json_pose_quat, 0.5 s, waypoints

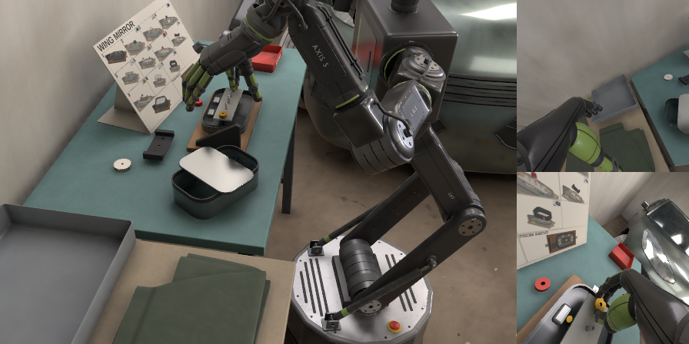R 420 -296 899, -1 0 -100, -17 -99 0, 17, tips 15 30 124, 24 62 125, 6 63 125, -10 43 56, -22 42 51. L 459 383 1273, 0 0 -100, -100 0 0, 96, tips 15 12 123, 21 -106 124, 4 -106 125, -13 -107 122, -28 -104 102. Base. Camera 468 1227 1791, -7 -77 -63, -100 8 1
{"right": {"position": [0.420, -0.296, 0.899], "rotation": [0.000, 0.996, -0.085, -0.006], "gripper": 0.017, "thumb": [0.015, 0.030, 0.124], "index": [0.024, 0.062, 0.125], "middle": [0.006, 0.063, 0.125], "ring": [-0.010, 0.043, 0.056], "little": [-0.022, 0.042, 0.051]}, "left": {"position": [0.459, 0.383, 1.273], "rotation": [0.002, 0.707, -0.707, 0.000], "gripper": 0.096, "thumb": [0.015, 0.012, 0.123], "index": [0.021, -0.106, 0.124], "middle": [0.004, -0.106, 0.125], "ring": [-0.013, -0.107, 0.122], "little": [-0.028, -0.104, 0.102]}, "base": [0.000, 0.000, 0.000]}

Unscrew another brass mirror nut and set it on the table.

{"right": {"position": [0.420, -0.297, 0.898], "rotation": [-0.001, 0.906, 0.422, -0.007], "gripper": 0.002, "thumb": [0.017, 0.052, 0.117], "index": [0.022, 0.051, 0.122], "middle": [0.006, 0.054, 0.121], "ring": [-0.010, 0.044, 0.055], "little": [-0.021, 0.041, 0.052]}, "left": {"position": [0.459, 0.383, 1.272], "rotation": [0.001, 0.707, -0.707, 0.000]}}
